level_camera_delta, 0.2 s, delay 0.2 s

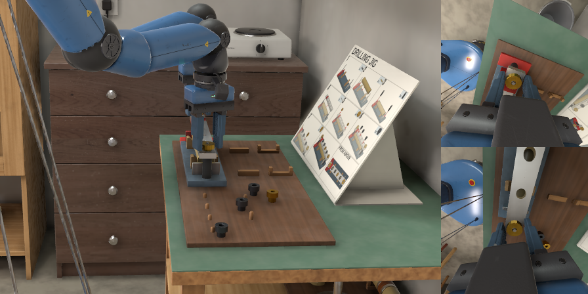R -10 451 1416, 0 100 0, 89 0 46, 37. L -39 452 1684, 0 100 0, 96 0 30, 37. Base. Camera 1295, 1 31 95, 100 -4 0

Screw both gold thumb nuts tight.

R500499500500397500500 L499500500500398500500 B500500500
